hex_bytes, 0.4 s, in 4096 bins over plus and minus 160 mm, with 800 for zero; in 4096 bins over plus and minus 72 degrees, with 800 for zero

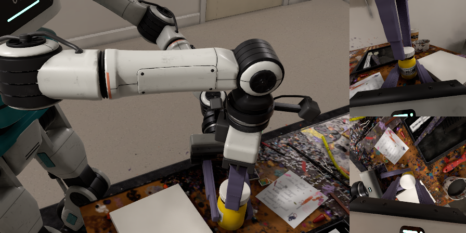R 112 544 438, 0 100 0, -27 0 -96, 53. L 111 606 432, 7 24 -97, -100 0 -8, 52. Camera 636, 0 65 76, 100 -1 0

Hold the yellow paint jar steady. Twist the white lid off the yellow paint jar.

79B78176D800800800B158027FC7D980080080074A
